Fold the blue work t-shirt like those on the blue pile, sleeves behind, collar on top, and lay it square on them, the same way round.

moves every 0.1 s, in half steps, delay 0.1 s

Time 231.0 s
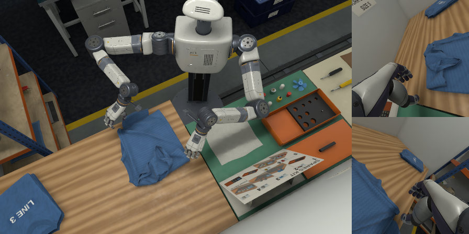C564 R409808394490599491425486435059t515510624i521584625m504584625r487585621l472587609e382759482 L508801355500600500551500586050t515486625i521421626m504421625r488420622l472418609e591789402

hold
hold
hold
hold
hold
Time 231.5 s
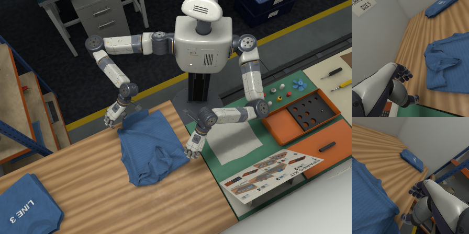C564 R409808394490599491425486435059t515510624i521584625m504584625r487585621l472587609e382759482 L508801355500600500551500586050t515486625i521421626m504421625r488420622l472418609e591789402

R512506476502490499500t500505500i500497500m500496500r500496500l500497500 L497508497502494499500t500496500i500504500m500503500r500504500l500503500
R523512450506478498500t500507500i500495500m500495500r500495500l500490500 L493516494502488499500t501495499i500503500m500501500r500505500l500505500
R530516434508472499500i500495500m500495500r500495500 L493522492504484499500t501484497i500508499m500504499
R530516434508472499500t500504500i500495500m500495500r500495500l500497500 L492522490504484499500t500495499i500503500m500501500
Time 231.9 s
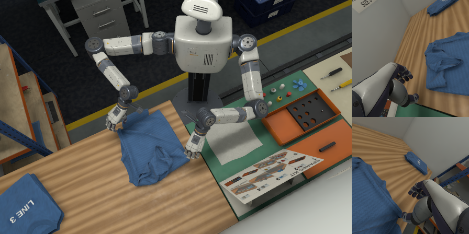C564 R412810388491599492432488428050t515515624i521580625m504580625r487581621l472580610e383758478 L507803355500600501546499589043t515481624i521424626m504423625r488424622l472422609e590790402

R531514436507472497500t500503500i500495500m500495500r500495500l500499500 L493522492504484500500t501489498i500507499m500505499
R529514439507472497500i500498500m500499500r500496500 L493520494504484500500t500507501i500498500m500501500
R529514437507472497500t501512498i500494499m500497499 L493520494504484499500
R531516436506472498500t501503500i500498500m500498500 L493520492504484499500m500499501
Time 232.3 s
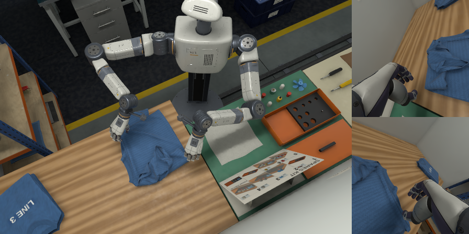C564 R418813376494600497447494415042t515519624i521576625m504576625r487575622l472578609e385756467 L506807353500600504536496593034t516476623i521428625m504426625r488425622l472423609e587791402

R531516436506472498500t501508498i500494499m500496499 L493522492504484499500
R531514436506472498500t500495501i500501501m500500501 L493522492504482499500
R529514437507472497500 L491522495504484499500
R529514439507472497500i500503500 L493522494504484500500
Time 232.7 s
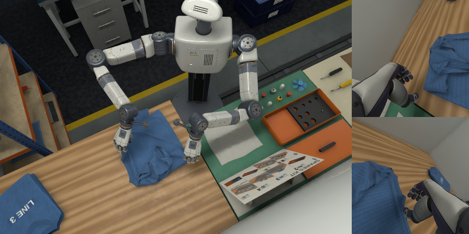C564 R424816363495600501464499407035t516523624i521572625m504574625r487575622l472577609e389756457 L504811352501600507525493597041t515481624i521426625m504425625r488425622l472423609e583792402

R531514436507472497500 L493522492504484500500
R531514438506474500500e532496444 L493520492504484499500
R531516436506472500500e535498443 L493520492504484499500
R529514437506472498500e538498444 L493520494504484499500
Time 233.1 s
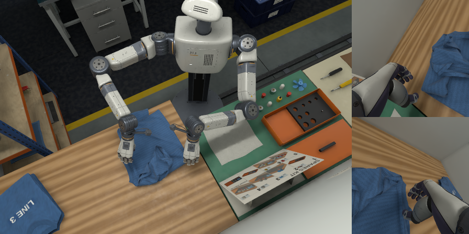C564 R430819351496600506483505402039t515520625i521574625m504574626r487575622l472577609e394755445 L503816351500599510514490598041t515481624i521426625m504425625r488425622l472423609e579793402

R529514437507472497500e542504442 L493520494504484499500
R529514437507474497500 L493520492504484499500
R531516438506472498500 L493520492504484500500
R531516438506472498500 L493522494504484500500
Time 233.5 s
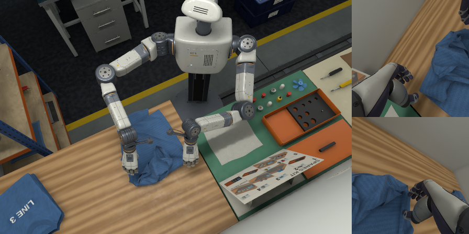C564 R436822338497599510502510401039t515520625i521574625m504574626r487575622l472577609e403756434 L501820349500599513503487599041t515481624i521426625m504425625r488425622l472423609e575794402

R531516436506472500500 L493520494504484499500
R531514436508472499500 L493520492504484499500
R531516436508472499500 L493520492504484499500
R528514439506474498500 L493520494504484499500
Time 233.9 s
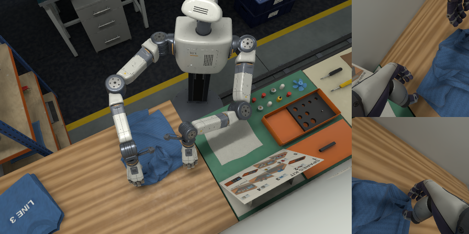C564 R443825324495599516524516404039t515520625i521574625m504574626r487575622l472577609e419763418 L500824348498599516490484598041t515481624i521426625m504425625r488425622l472423609e569795403

R517510461502484499500 L496514495502490499500
R505502485500494500500 L499506498
hold
hold
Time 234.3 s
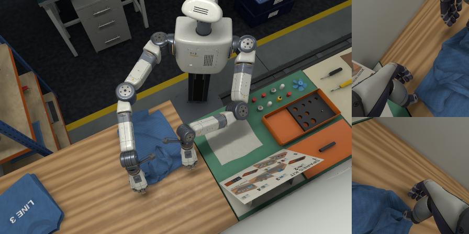C564 R445827319495598517531517407039t515520625i521574625m504574626r487575622l472577609e428766414 L499826347498598517486483597041t515481624i521426625m504425625r488425622l472423609e567795404

hold
R500518500 L499516498
R501534502 L497532499
R499544503 L494542502
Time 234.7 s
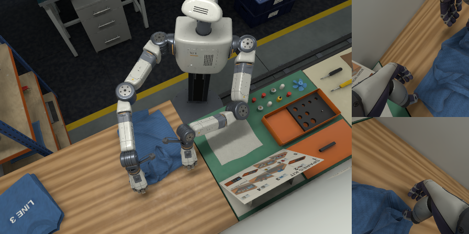C564 R445828319495598516531517406039t515520625i521574625m504574626r487575622l472577609e427766414 L499828347498599517486483597041t515481624i521426625m504425625r488425622l472423609e568795404

R499542503 L494542502e503512507
R501542502 L496542501e507502501
R501540502 L498540501e511498500
R501530502 L500530500e506500500
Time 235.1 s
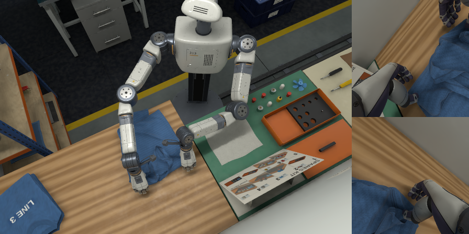C564 R445837320495599516531517406039t515520625i521574625m504574626r487575622l472577609e428770414 L498836348498599517486483598041t515481624i521426625m504425625r488425622l472423609e568797405

R500518500 L500518500
R500510500 L500510500
R500510500 L500510500
R500510500 L500510500
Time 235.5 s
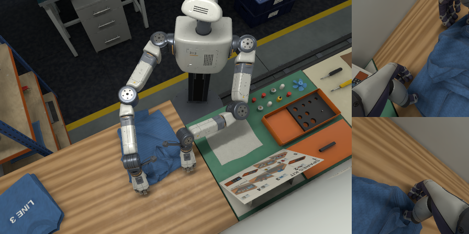C564 R445840320495599516531517406039t515520625i521574625m504574626r487575622l472577609e429773413 L498840348498599517486483597041t515481624i521426625m504425625r488425622l472423609e568798405

R500510500 L500512500
R500510500 L500510500
R500510500t500499500 L500510500
R500510500 Lt499500501
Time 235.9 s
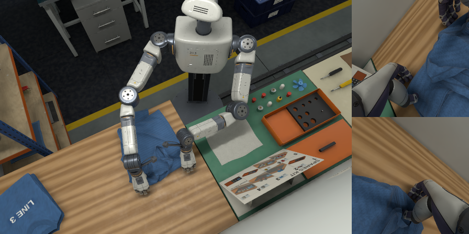C564 R445842320495599516531517406039t515520625i521574625m504574626r487575622l472577609e430774413 L498842348498599517486483598041t516481624i521426625m504425625r488425622l472423609e568799405

hold
hold
R498508505t500502500i500498501m500498500r500498500l500497500 L500506504t499498500i500502501m500502500r500503500l500502500
R497510510t500506499i500498500m500498499r500494500l500493500 L499506509t500493499i500502500r500506500l500505500
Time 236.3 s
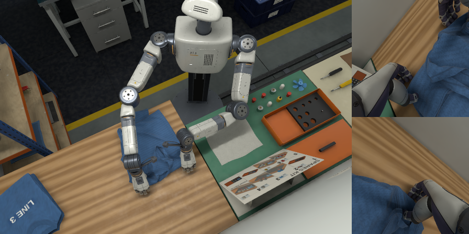C564 R445842320495599516531517406040t515519624i521574625m504574626r487575622l472577609e430774413 L498842348498599517486483598040t515480625i521426625m504425625r488425622l472423609e568799405

R496510510t501516497i500493499m500495499r500494500 Lt501484497i500507499m500504499l500505500
Rt502524494i500488497m500493498r500495500l500496500 Lt502476493i500513497m500507498r500504500l500505500
Rr500497500l500497500 L500506500t501482495i500510498r500503500
Rt501513497i500494499m500495499r500496500l500496500 Lt500496499i500503500m500503500r500504500l500504500
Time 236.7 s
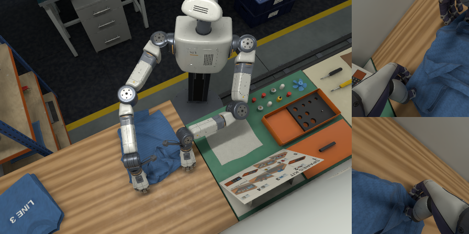C564 R445842321495599516531517406017t516534622i521565623m504568624r487568622l472570609e428774414 L498842349498599517486483598015t516463621i521435624m504432624r488431622l472430609e569800406

Rt501506499m500496500r500496500l500496500 Lt500500501i500502500m500502500r500504500l501504500
Rt500503500r500496500l500496500 Lt500502501i500502500r500504500
Rt500505499i500497500m500496500r500497500l500497500 Lt500496499i500505499m500503500l500502500
Rt500504499r500497500l500497500 Lr500502500l500502500
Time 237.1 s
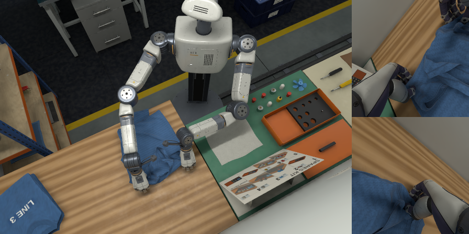C564 R445842321495599516531517406009t516538621i521562624m504563624r487563622l472564609e428774414 L498843349498599517486483598010t517461621i521436624m504435624r488437622l472434609e569800406

Rt501509497i500495499m500496499r500497500 Lt501489496i499508498m500504499
Ri500495499m500496499l501498500 Lt501487496i499509498m500505499r500502500l500502500
Rt502516494i500491498m500494499r500498500 Lt502482492i500512496m500506498
Rt502516493i500491497l500498500 Lt502482492i500513496m500506498r500502500l500502500
Rt502520491i499489496m501493498r500498500l500498500 Lt502481491i500514495m500506498r500502500l500502500
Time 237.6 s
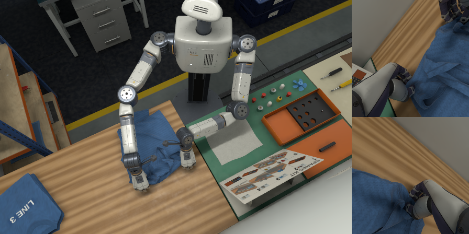C564 R445842321495599516531517406004t516541621i521560624m504561624r487560622l473562609e428774414 L498843349498599517486483598005t517458621i521438624m504438624r488439622l472436609e569800406

Ri499488496r500498500l500498500
Rt502520491m500494498r500498500l500498500 Lt502481491i499514495m501507498r500502500l500502500
Rt502521490i500487495m500493497r500497500l500498500 Lt502480491i499515495
Ri500486495l500498500 Lr500502500
Rm501492497l500498500 Lm500507498l500501500
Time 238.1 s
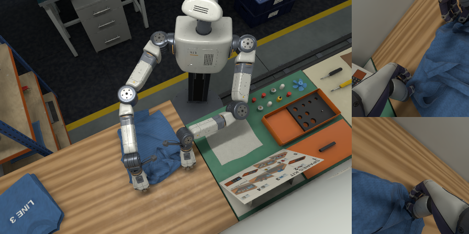C564 R445842321495599516531517406001t516543621i521559624m504559624r487557622l472559610e428774414 L498842349498599517486483598004t517457621i521438624m504439624r488441622l472439609e569800406

Rt502521490 Lt502479490i499516494r500502500l500501500
Rt502522490r500498500 Lm500508497l500501500
Ri498485495m500492497l500499500 Li499517494l500501500
Rt502522489i498485494 Lr500502499
Rt502523489i499484494m500491497r500498500l500498500 Ll500501500
Lt502478489m500508497
Rm500491496
Rt502524488i498483493m500490496r500498499
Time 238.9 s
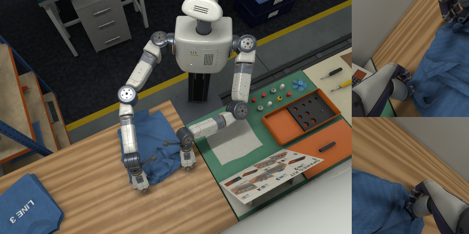C564 R445842321495599516531517406000t517543622i522559625m504558625r487554622l472555610e428774414 L498842349498599517486483598003t517457621i521438625m504440625r487443622l472442609e569799406

Rl500499500 Lm501508497
Li499517494r500502500
Ri500482493 Ll500501500
hold
Li498517494m500509497
hold
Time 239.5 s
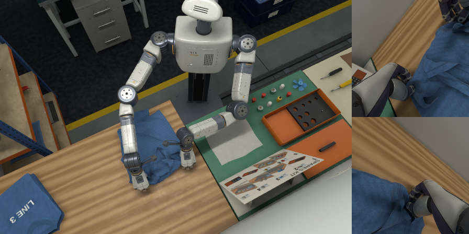C564 R445842321495599516531517406000t516543622i521559625m503557625r487553622l472554609e428774414 L498842349498599517486483598003t517457621i521438625m504440625r487443622l472443609e569799406

R497506499 L499500498t502477489i499518494
R497496499t503525488 L499490498i500518493
R497486499 L499480498r500502500l501501500
R499478498r500499500 L500474500t502476488m501509496
R500470500i499481493m501490496l500499500e494476500 L502468499i498518493l500501500
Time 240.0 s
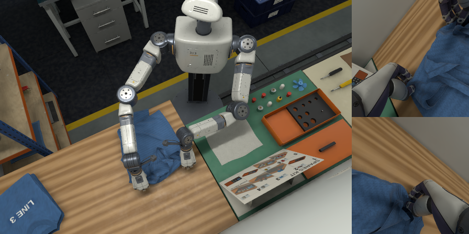C564 R445840321495598517531517406000t517544622i521559625m503557625r487552621l472554609e427772414 L498839349498598517486483597003t517457622i522439625m504441625r487444622l473443609e569798405

R502464499497500499500r500499500 L502464499498500501500
R501460497495500498500t502525487r500499500 L501462497496500500500
R500460496495500498500i500480492m502490495r500498500l501499500 L501462497
R500460496495500498500 L501460497496500500500
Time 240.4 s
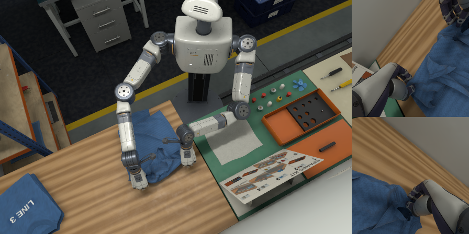C564 R445833321496599514531515406000t517544622i521559626m503556626r487551622l472553609e425769415 L499833349498599515486484598003t517457622i520439625m505441625r487445622l472444609e569796404

R501460497495500498500m501490495 L501460497496500500500
R501460497493500499500 L503460497496500500500
R501460497493500499500t502525487 L503460497496500500500
R501460497495500498500i495484493l500499500 L501460497e504476490
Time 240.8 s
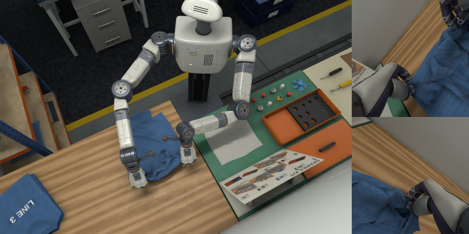C564 R445825320497599510531511406000t516545622i525556625m504556625r487550622l473552610e422765417 L499825348498599513486487598003t517457622i520439625m505441625r487445622l472444609e569793403

R501460497495500498500 L501460497497500499500
R501462497495500498500e491478506 L501460497496500500500e500482494
R501460497495500498500 L501460497496500500500e500482496
R501468497496500500500 L502466499496500500500
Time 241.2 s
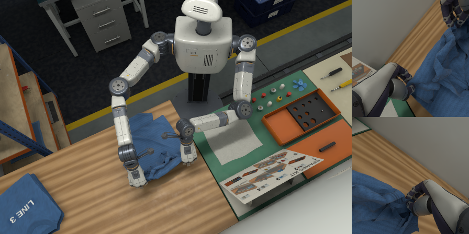C564 R446816319498600506531506405000t516545622i524556625m504556625r487550622l473551610e420760418 L499816347498600509486490599003t517457622i520439626m505441625r487445622l472444609e570788401

R500482500
R500496500
Lr500501499
hold
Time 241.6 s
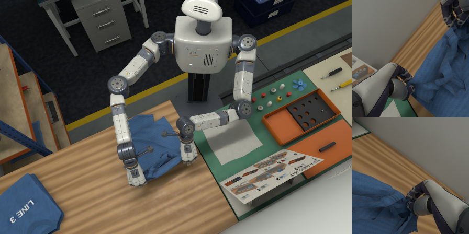C564 R446814319498600505531505405000t516545622i524556625m504556625r487550622l473551610e419759419 L499814347499600508486491599003t517457622i520439626m505441625r487445622l472444609e570787401

hold
hold
hold
hold
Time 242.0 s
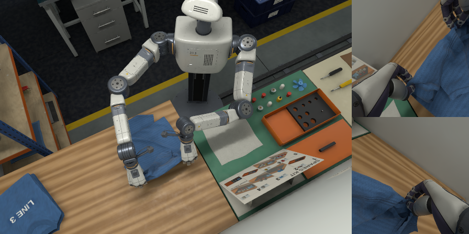C564 R446814319498600505531505405000t516545622i524556625m504556625r487550622l473551610e419759418 L499814347499600508486491599003t517457622i520439626m505441625r487445622l472444609e570787401

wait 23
R501482497497500499500 L501482497
R502466495495500498500 L503466497497500499500
R502454495495500498500 L505454496
R503456497495500498500 L503456497497500499500
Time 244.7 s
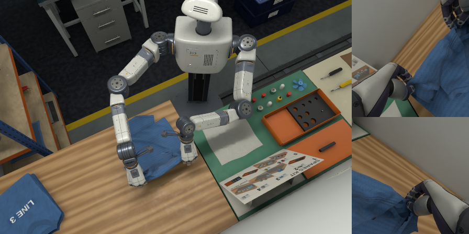C564 R446811318499600504531504405000t516545622i524556625m504556625r487550622l473551610e419758419 L500811347499600508486492599003t517457622i520439626m505441625r487445622l472444609e570785400

R502456495493500499500 L502456495497500499500e503464490
R502458495493500499500 L502456495497500499500e511454489
R502456495495500498500 L504456494497500499500e515448490
R502456495495500498500 L505456496498500501500e512452491
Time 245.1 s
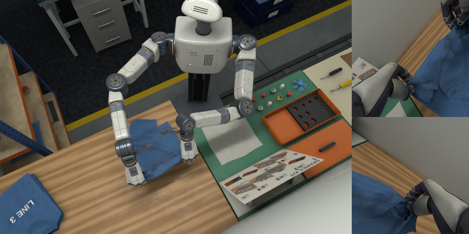C564 R447802317500600499531499405000t516545622i524556625m504556625r487550622l473551610e418756420 L500802346500600506486494599003t517457622i520438626m505441625r487445622l472444609e570779398

R502458495495500498500 L505456496496500501500e508458493
R502458495493500499500 L505458496e502468495
R502456495493500499500 L502456495497500499500e503460497
R502458495495500498500 L502456495497500499500e503456497
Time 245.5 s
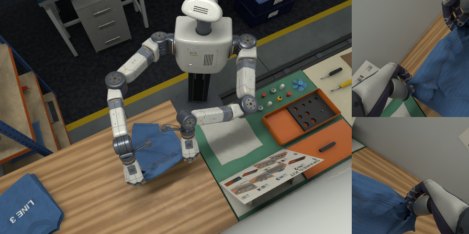C564 R447794316502600495531495405000t516545622i524556625m504556625r487550622l473551610e418752420 L501793345499600504486496599003t517457622i520438626m505441625r487445622l472444609e572770397

R502456495495500498500 L505456496e506458498
R502456495495500498500 L505458496497500499500
R504456494493500499500 L505456496496500500500
R502456495493500499500 L502456495e503466501
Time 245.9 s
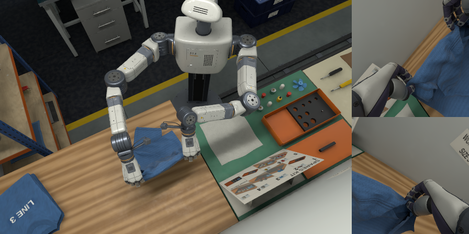C564 R448785315503600491531491405000t516545622i524556625m504556625r487550622l473551610e418750420 L502785344500600503486497599003t517457622i520438626m505441625r487445622l472444609e572762396

R502456495 L502456495e505456502
R503460497496500500500 L503460497497500499500e501460502
R503476497 L502474499
R501488497497500499500
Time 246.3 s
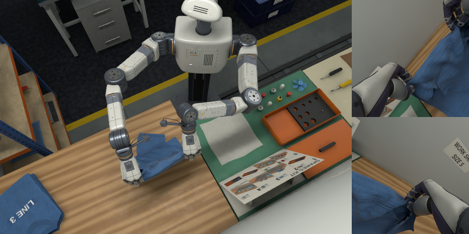C564 R448777314504599488531487406000t516545622i524556625m504556625r487550622l473551610e419746420 L502777343500600500486500599003t517457622i520438626m505441625r487445622l472444609e572755397

hold
hold
hold
hold
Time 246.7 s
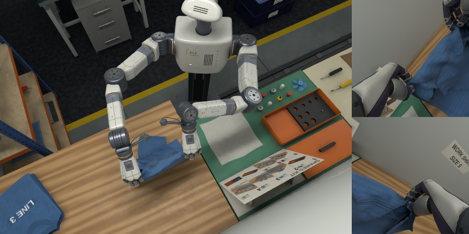C564 R448775313505599487531486406000t516545622i524556625m504556626r487550622l473551610e419746420 L502775343500600500486500599003t517457622i520438626m505441625r487445622l472444609e572754397

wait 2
R493500514498500501500 L494500513498500501500
R485500527497500499500 L487500527e500490500
R479500539495500498500 L481500538497502499500e505482502
R479500539 L479498539497502499500e503480503
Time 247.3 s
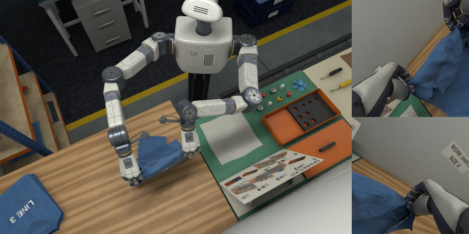C564 R446775318505599485531484406000t516545622i524556625m504556626r487550622l473551610e413746425 L500775347500600499486501599003t517457622i520438626m505441625r487445622l472444609e572753397

R478502537496500500500 L480500536496502500500e503482503
R482502535497500499500 L482502535e501476504
R482502535497500499500 L484502535497502499500e501480504
R480500536497500499500e465498537 L483500537497502499500t502476488e498480505
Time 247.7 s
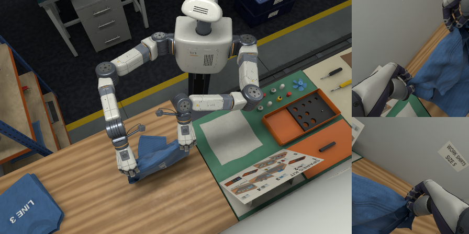C564 R443776325506598483531482407000t516545622i524556625m504556626r487550622l473551610e405747432 L496776354501600496488504599003t517457622i520438626m505441625r487445622l472444609e572748397

R480500536496500500500 L480500536e498478505
R480502536495500498500 L480502536498502501500e495480504
R482512535 L481510533498502501500
R483520533 L483518533497502499500i500519493m500510496
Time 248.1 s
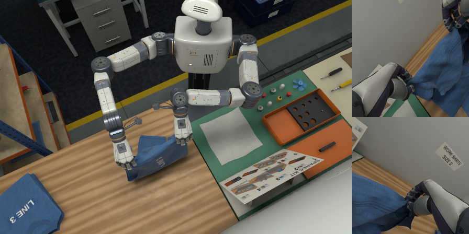C564 R439776331506598480530479407000t516545622i524556625m504556626r487550622l473551610e401748438 L493776360500600495489505599003t517457622i520438626m505440625r487445622l472444609e572745398

R484524530497500499500 L482522531497502499500e494496502
R484524530 L484524530497502499500e495484504
R483522533497500499500 L485522532497502499500r500502500l500501500e491488504
R483522533497500499500 L484522535497502499500e490500502
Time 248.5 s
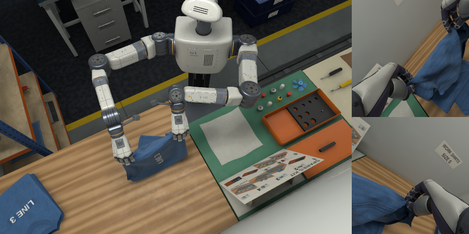C564 R435781338507597478530477408000t516545622i524556625m504556626r487550622l473551610e394751447 L489781367501600492490508599003t517457622i522438626m504440626r487445622l472444609e569744399

R482524531497500499500 L485524532498502501500
R484524530497500499500 L484524530498502501500
R484524530497500499500 L484524530498502501500e488494503
R486520529 L484522530497502499500e485482506
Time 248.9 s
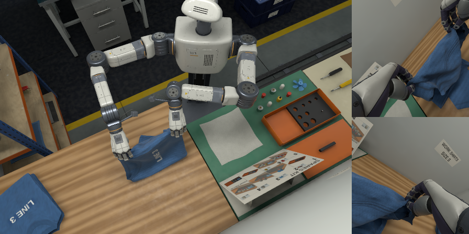C564 R432785343508597476530475408000t516545622i524556625m504556626r487550622l473551610e391753452 L486785372501600491492509599003t517457622i522438626m504440626r487446622l472445609e568745399

R489514522 L489514522497502499500e491480506
hold
hold
R501500497
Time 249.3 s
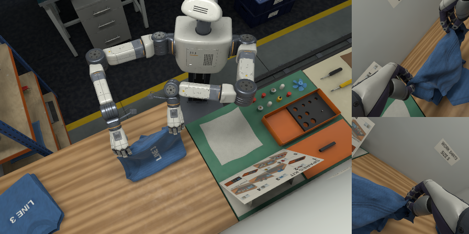C564 R431788347508597476530474408000t516545622i524556625m504556626r487550622l473551610e389755457 L484788376501599489493511599003t517457622i522438626m504440626r487446622l472445609e566742399

hold
R500498500 L500498500
R503498497500498500500 L504498499 B500500499
R510500494 L509500496500498500500 B500500496
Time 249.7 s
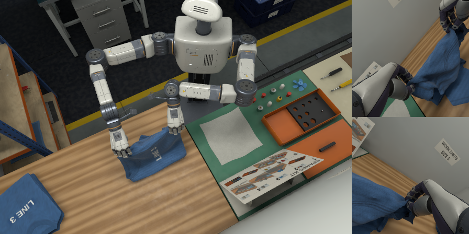C564 R431788347508597476530475408000t516545622i524556625m504556626r487550622l473551610e389755456 L485788376501599490493510599003t517457622i522438626m504440626r487446622l472445609e566742399

R517500489500496500500 L516500496 B500500493
R524500486 L519500494500496500500 B500500490
R527500482498494501500 L523498493500494500500 B500500487
R533500480498494501500 L527500493500492500500 B500500485
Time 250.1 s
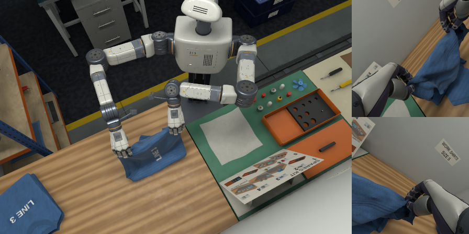C564 R431788346508597476530475408000t516545622i524556625m504556626r487550622l473551610e389755456 L485788376501599490493510599003t517457622i522438626m504440626r487446622l472445609e566743398

R538500477500492500500 L531500491500492500500 B500500483
R546498475500492500500 L535500491500492500500 B500500481
R549500473500492500500 L541500488500492500500 B500500479
R552500471500490500500e521490461 L543500488500492500500 B500500478
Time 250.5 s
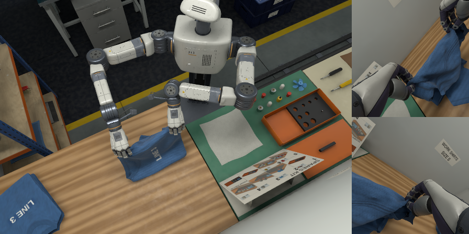C564 R431788346508597475531474408000t516545622i524556625m504556626r487550622l473551610e390754457 L485788376501599490492510599003t517457622i522438626m504440626r487446622l472445609e565743396

R554500469500490500500 L545500487500490500500 B500500477
R555498467500490500500 L545498488500490500500 B500500476
R555500468499490498500 L545498487500490500500e535494497 B500500476
R556500469499490498500 L545500486500490500500e537494497 B500500476
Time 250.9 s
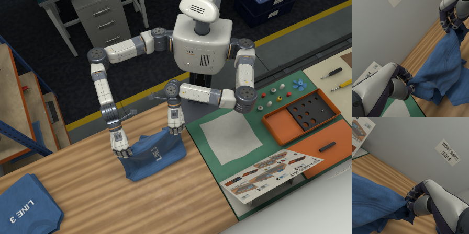C564 R431788346508597476531474408000t516545622i524556625m504556626r487550622l473551610e391753457 L485787376501599490493510599003t517457622i522438626m504440626r487446622l472445609e565744392

R554500469500490500500 L544500488500488500500 B500500476
R554500469500490500500 L542500488500490500500 B500500477
R550500471500492500500 L542498488500490500500 B500500478
R549500473498492501500 L540500488500492500500 B500500479
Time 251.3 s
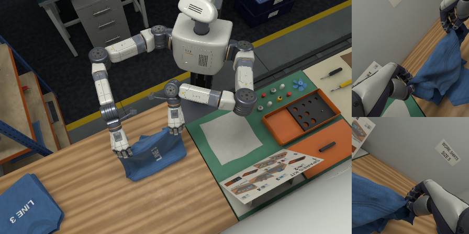C564 R431788346509597476531474408000t516545622i524556625m504556625r487550622l473551610e393753457 L485787376501599490492510599003t517457622i522438626m504440626r487446622l472445609e564743388

R545498474498492501500 L537500490500492500500 B500500481
R540498477500492500500e521494468 L530500491500492500500 B500500483
R533500481500494500500 L527500493500494500500 B500500485
R527500483500496500500 L524500492500494500500 B500500488
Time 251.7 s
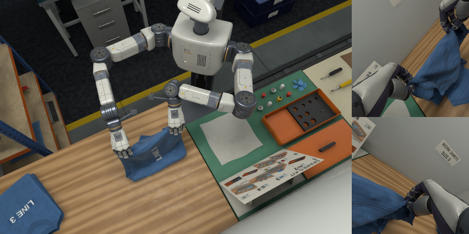C564 R431788346508597476531474408000t516545622i524556625m504556626r487550622l473551610e395753458 L485788376501599490492510599003t517457622i522438626m504440626r487446622l472445609e564744385

R522500486500496500500 L519500496 B500500491
R517498489 L513498497 B500500493
R509500495500498500500 L509498498500498500500 B500500495
hold
